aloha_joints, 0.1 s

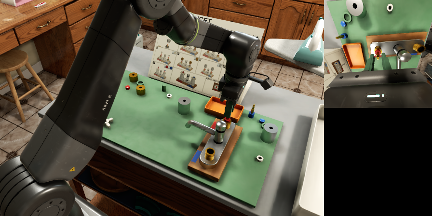R joints 11 50 68 0 61 73, 628 -179 122, 0 1 -100, -100 -9 0, 21. Torso joints 491. Base. Camera -39 -360 715, 63 41 -66, 55 -84 0
[0.197, 0.878, 1.194, 0.008, 1.069, 1.278, 0.19, 0.491, 0.000, 0.000, 0.000]

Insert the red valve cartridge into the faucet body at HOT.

[0.197, 0.870, 1.188, 0.008, 1.084, 1.278, 0.19, 0.491, 0.000, 0.000, 0.000]
